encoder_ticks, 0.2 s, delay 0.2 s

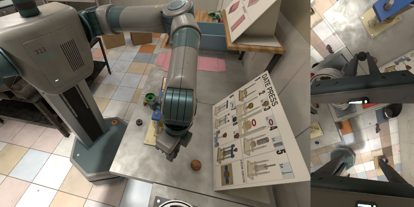R joints -13 132 30 105 -47 90 -149, 468 -392 1243, 0 0 -100, 0 -100 0, 128. L joints 102 10 -107 77 -76 78 64, 673 1 951, 1 0 -100, 0 100 0, 31. Torso joints 680. Base. Camera 774 -206 1473, -42 51 -75, 80 61 -3
1906,3552,2392,3245,1511,3069,356,128,3204,2165,831,2925,1185,2937,2775,31,680,0,0,2048

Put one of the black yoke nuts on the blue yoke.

1905,3552,2391,3245,1510,3069,357,128,3311,2224,862,3059,1256,2990,2964,23,680,0,0,2048
